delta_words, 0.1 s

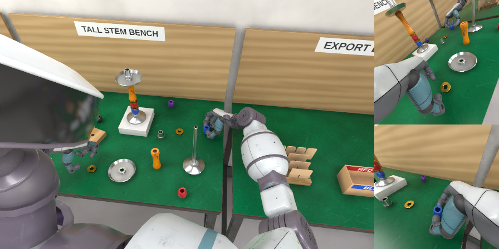R 96 848 767, -57 82 -7, -13 -1 99, 14, tips 25 33 133, 26 81 135, 9 54 89. L -401 832 575, 10 99 -4, -61 2 -79, 28, tips 24 -25 133, 25 -92 135, 8 -54 93. Base. Camera 865, 1 73 69, 100 -1 0

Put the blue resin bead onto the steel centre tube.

R left 1 up 26 near 7 close 14t499505499i501494498m500500497 L right 0 close 1t500500500i500500500m500500500 B500500500
